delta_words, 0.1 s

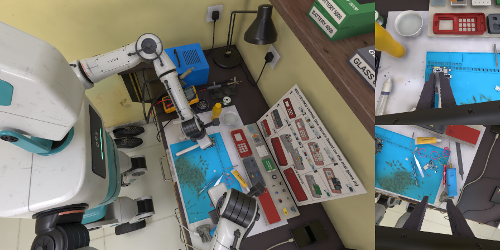R 110 688 29, 0 100 0, 42 0 -91, 45. L 116 873 356, 36 92 17, 43 0 -90, 11. Base. Camera 898, 1 89 45, 100 -2 0

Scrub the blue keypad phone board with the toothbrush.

R right 0 L right 8 down 2 away 1 tipaway 0 close 11 B500500500
